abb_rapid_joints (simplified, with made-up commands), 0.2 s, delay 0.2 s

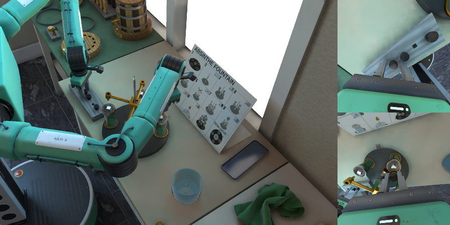R joints 93 34 -86 83 -80 97 -142, 644 -176 191, -13 8 -99, 20 -97 -10, 22. L joints 106 35 -125 135 81 -63 63, 376 137 50, 0 0 -100, -57 -82 0, 40. Torso joints 587. Base. Camera 361 -1007 1174, 22 61 -76, 94 -33 1
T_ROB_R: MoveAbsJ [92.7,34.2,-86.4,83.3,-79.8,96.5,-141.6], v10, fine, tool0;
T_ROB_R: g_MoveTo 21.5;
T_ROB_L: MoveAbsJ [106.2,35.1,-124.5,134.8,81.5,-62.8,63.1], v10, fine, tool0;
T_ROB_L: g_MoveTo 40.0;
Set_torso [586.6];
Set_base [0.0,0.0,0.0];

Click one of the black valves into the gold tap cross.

T_ROB_R: MoveAbsJ [92.5,34.3,-86.9,84.7,-80.8,95.9,-140.5], v30, fine, tool0;
T_ROB_R: g_MoveTo 11.1;
T_ROB_L: MoveAbsJ [106.3,35.2,-124.5,134.7,81.6,-62.8,63.0], v10, fine, tool0;
Set_torso [585.7];
Set_base [-0.1,0.0,0.0];
